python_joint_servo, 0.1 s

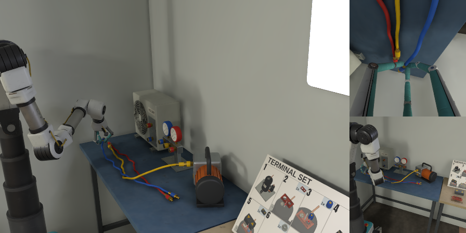R joints 11 3 -45 103 24 -76 -106, 461 165 54, 18 54 -82, -91 42 7, 4, tips 0 -18 198, 3 1 199, -4 1 199. Torso joints 473. Base. Camera -146 -1714 815, 47 82 -31, 86 -51 -4
arm.servo_j([0.190, 0.061, -0.779, 1.799, 0.426, -1.325, -1.858])
arm.gripper.move(0.004)
arm.move_thumb(0.000, -0.018, 0.198)
arm.move_index(0.003, 0.001, 0.199)
arm.move_middle(-0.004, 0.001, 0.199)
torso.move(0.473)
base.move(0.000, 0.000, 0.000)

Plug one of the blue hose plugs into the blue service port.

arm.servo_j([0.103, 0.027, -0.721, 1.891, 0.206, -1.363, -1.639])
arm.gripper.move(0.047)
arm.move_thumb(0.000, 0.011, 0.186)
arm.move_index(-0.036, -0.021, 0.174)
arm.move_middle(0.036, -0.021, 0.174)
